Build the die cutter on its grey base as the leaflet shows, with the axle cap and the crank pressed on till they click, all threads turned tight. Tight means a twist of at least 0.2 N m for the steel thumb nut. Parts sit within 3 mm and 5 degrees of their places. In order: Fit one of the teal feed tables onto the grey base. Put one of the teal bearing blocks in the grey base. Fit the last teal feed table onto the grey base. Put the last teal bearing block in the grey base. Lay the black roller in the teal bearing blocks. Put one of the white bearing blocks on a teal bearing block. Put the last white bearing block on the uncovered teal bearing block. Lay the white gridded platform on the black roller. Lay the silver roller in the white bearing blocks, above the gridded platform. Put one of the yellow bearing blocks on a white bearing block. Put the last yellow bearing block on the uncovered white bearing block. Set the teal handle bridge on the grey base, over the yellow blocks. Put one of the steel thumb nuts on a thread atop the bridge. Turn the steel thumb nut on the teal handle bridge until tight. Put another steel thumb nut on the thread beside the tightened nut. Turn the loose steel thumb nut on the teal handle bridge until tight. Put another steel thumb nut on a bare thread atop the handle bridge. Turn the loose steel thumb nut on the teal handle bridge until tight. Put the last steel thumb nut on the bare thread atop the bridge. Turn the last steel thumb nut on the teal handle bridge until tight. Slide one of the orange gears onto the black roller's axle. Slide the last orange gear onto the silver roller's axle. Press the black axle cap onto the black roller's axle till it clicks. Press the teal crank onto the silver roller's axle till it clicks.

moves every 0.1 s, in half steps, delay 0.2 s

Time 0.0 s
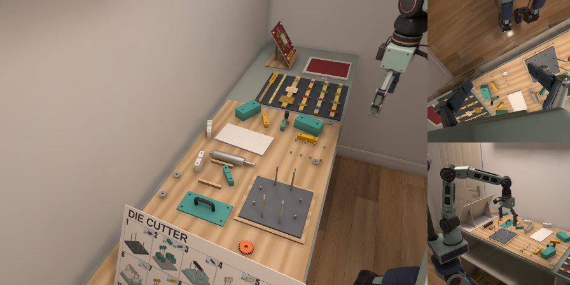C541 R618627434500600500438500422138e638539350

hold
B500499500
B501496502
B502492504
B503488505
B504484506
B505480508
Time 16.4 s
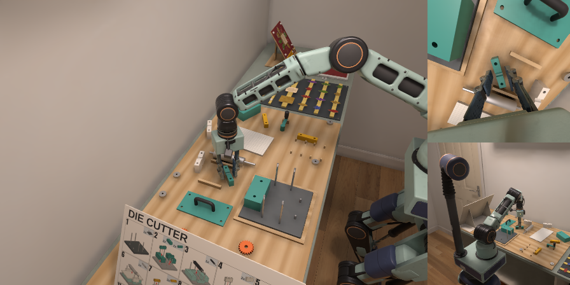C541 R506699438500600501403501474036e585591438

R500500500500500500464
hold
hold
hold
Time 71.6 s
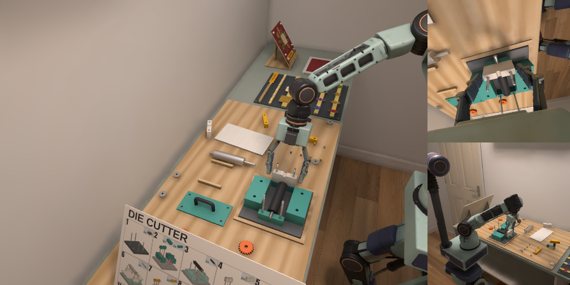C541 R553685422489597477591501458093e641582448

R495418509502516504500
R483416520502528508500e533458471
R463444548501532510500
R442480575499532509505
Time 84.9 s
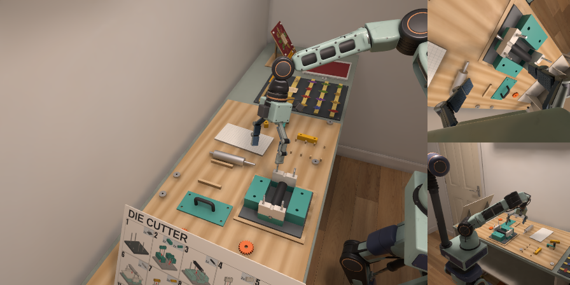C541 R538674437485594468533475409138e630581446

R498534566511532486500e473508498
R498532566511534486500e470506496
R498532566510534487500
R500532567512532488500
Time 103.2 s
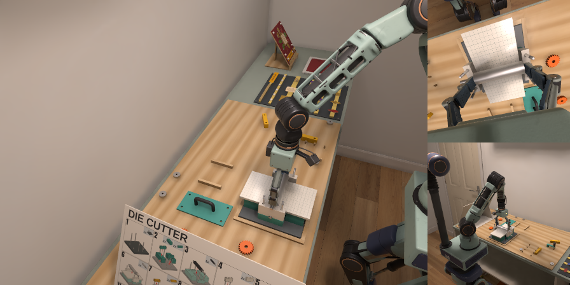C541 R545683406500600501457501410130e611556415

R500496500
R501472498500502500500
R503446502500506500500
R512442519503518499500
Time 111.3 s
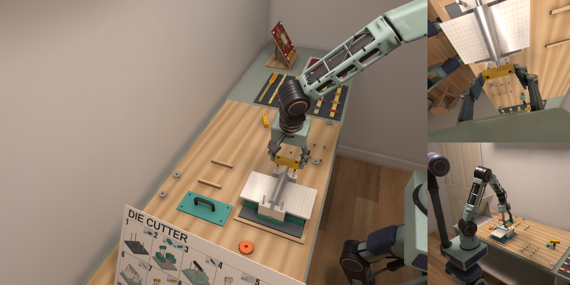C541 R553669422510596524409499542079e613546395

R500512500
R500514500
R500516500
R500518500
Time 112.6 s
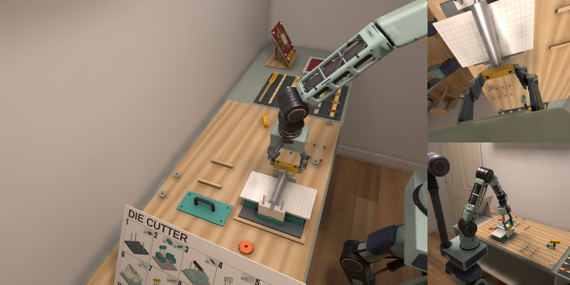C541 R553675422510597524409499542079e611548397

R496498491
hold
hold
R498500499
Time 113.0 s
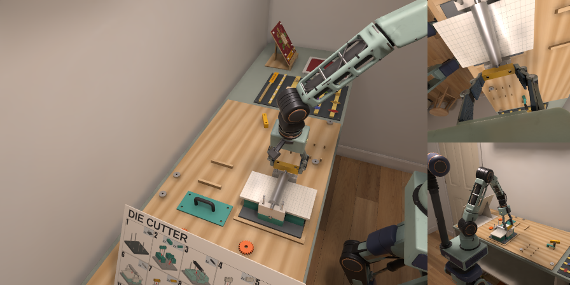C541 R553674422511596525409499542079e610548396

R500500500
R500502500
R500504500
hold
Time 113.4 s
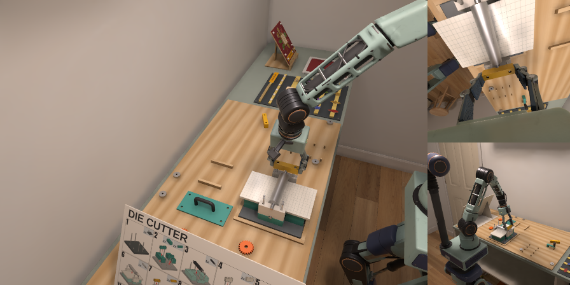C541 R553675422510596524409499542079e610548397

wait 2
R500500500
R501502503
R501512503
R500522500
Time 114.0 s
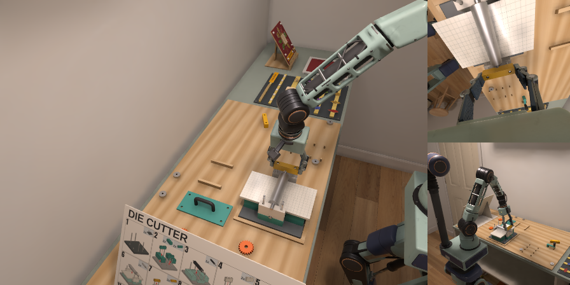C541 R553675422510596524409499542079e610548397

R500522500
R500516500
R500508500
hold
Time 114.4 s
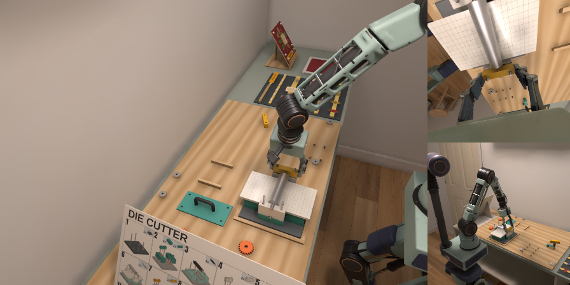C541 R553679422510596524409499542079e607550398

hold
R500500500
R500500500500500500514
hold
hold
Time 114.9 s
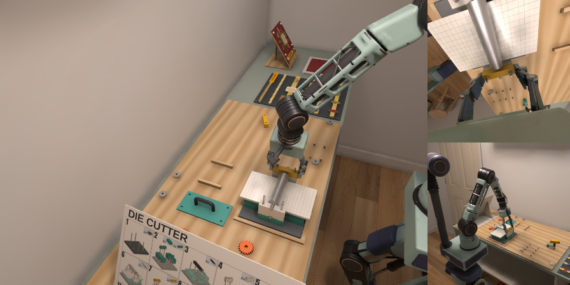C541 R553680422510596524409499542079e607550398

hold
R500488500500502500500
R500460500e525486494
R499446518499510506500
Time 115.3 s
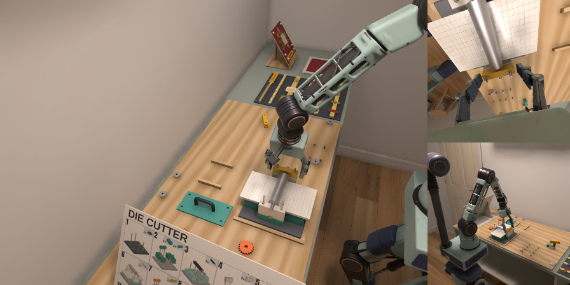C541 R553680422510596524409499542093e608550398

R501456554497522512500
R499480585495530516500
R497506600494532518500
R498522606494532518505
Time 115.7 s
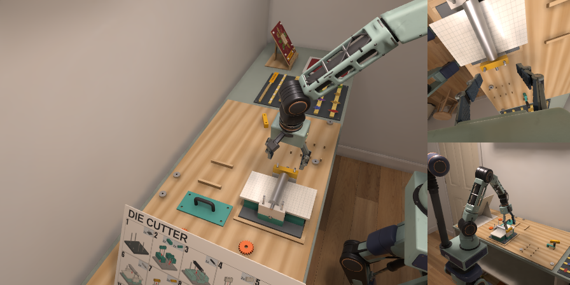C541 R553670429507597522415494552093e615547399

R499526604494532518500
R497526603493532517500e506530564
R498526606493532517500e509534568
R498526606493532517500e508538565
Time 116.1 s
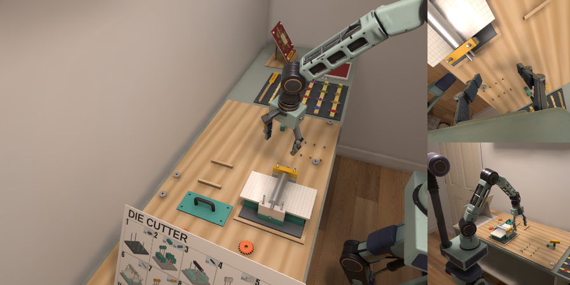C541 R553674452499599516432488572098e615553411

R499524604493532517500e506542564
R498524606493532517500e508548565
R498524606491532516500e510554566
R496524605489532514500e508560565
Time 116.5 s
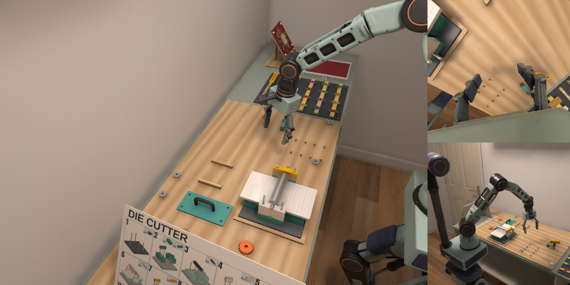C541 R552680475491599511453486587098e617562426

R496524605489532514500e506566564
R498526606490532513500e506576561
R496526605490532513500
R496522597488530512500
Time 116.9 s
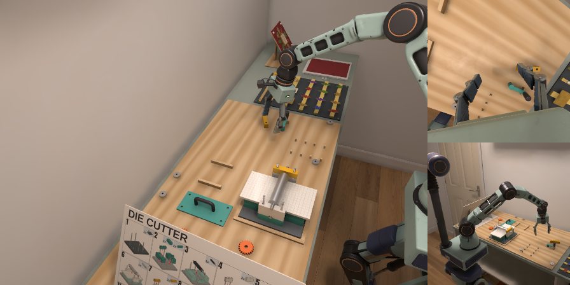C541 R552685499483598505477491597098e618578441

R496518586489526510500
R498514562493518508500
R498506527500508504500
hold
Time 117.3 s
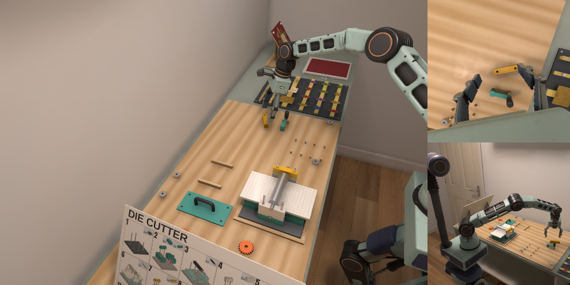C541 R552690518476597500498500600098e616597450

hold
hold
R499518502
R500536500
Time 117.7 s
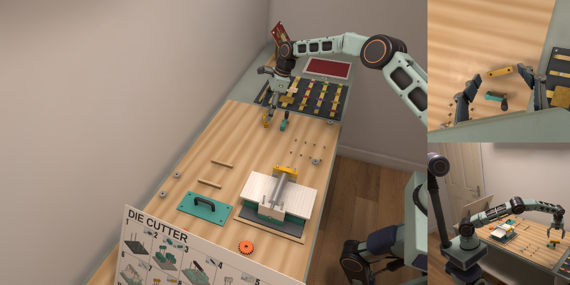C541 R552691520474597501500499600098e616596450

R498546499
R500538500
R500524500
R499512502
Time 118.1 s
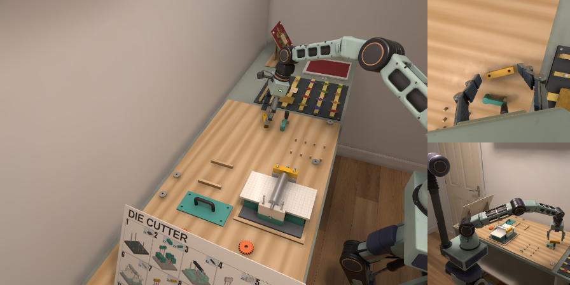C541 R552698520475597501500499600098e615601451

hold
R500502500
R501500498500500500460
R500500500500500500460
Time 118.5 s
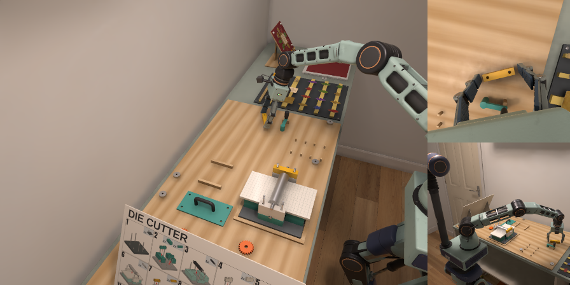C541 R552701520475597501500499600098e615602451

R500498500500502500460
R500500500500500500460
R500500500500500500490
R500500500500500500490
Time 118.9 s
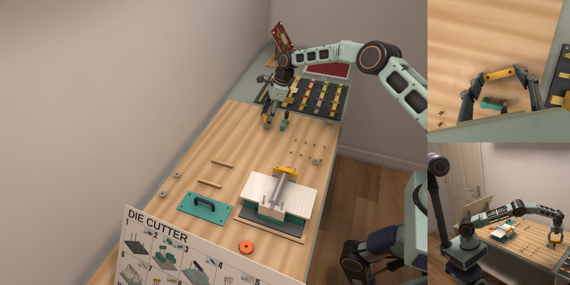C541 R552701520475597501501499600079e615601451

R500500500500500500490
hold
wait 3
R498476483500494500500
R496452463501486498500
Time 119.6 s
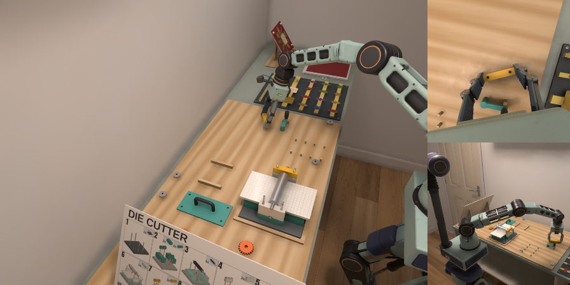C541 R552701520474597501500499600079e615601451

R494440436502480497500
R490444415499476497500e518422469
R490448406499474497500e519426467
R492450403499474497500e515430462
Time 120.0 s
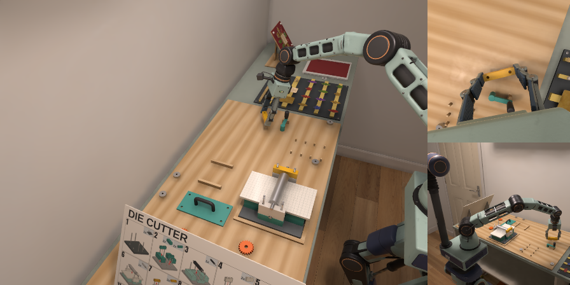C541 R550691510476597500489497599079e618586446

R491452402498474496500e510436459
R489452401498474496500e510442459
R488450402498474499500
R491450402498474499500
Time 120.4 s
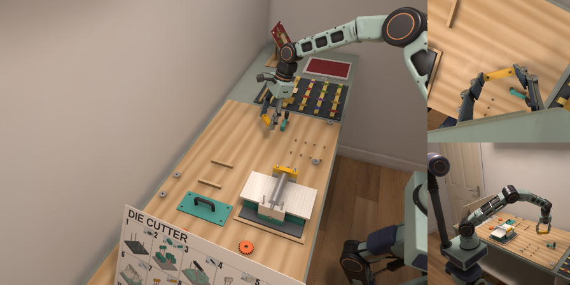C541 R548680489478597496470498595079e621571437

R491454404497474498500
R489456401497474498500
R488462398498476499500
R489468396498476499500e508466458
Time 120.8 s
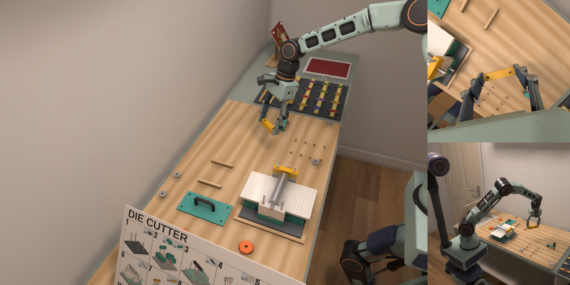C541 R546670468480598491452498588079e623560426

R489478393498474499500e507474465
R490486394498474499500
R490492392497474501500
R489496393497474501500
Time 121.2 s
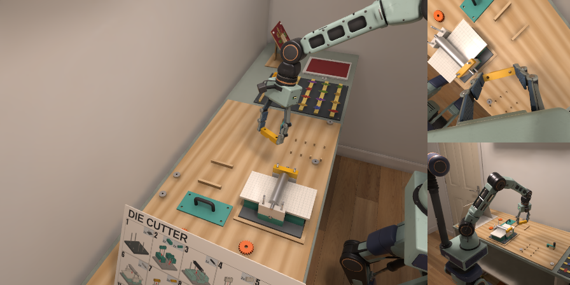C541 R543664445483598488437499577079e624553417

R489500393497474501500
R490500392496476500500e494490478
R488500391497476501500e494492483
R490500394496476502500
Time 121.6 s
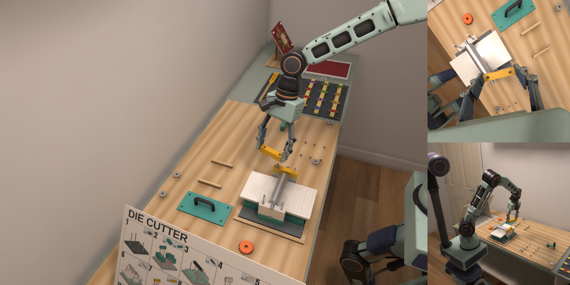C541 R541663421485597483423499563079e623549410

R490500394496476502500
R491502402496476502500
R494514431497484501500
R496524463497492501500
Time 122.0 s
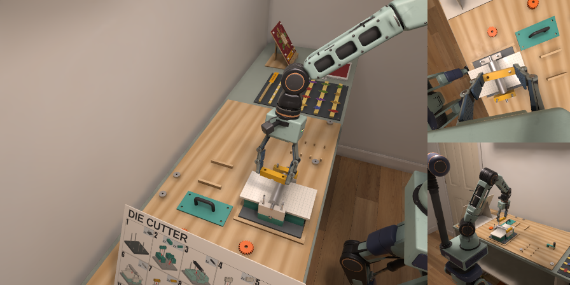C541 R538663397487597479412499548079e620548405

R497524485
R499516497500498500500
R500508500
hold
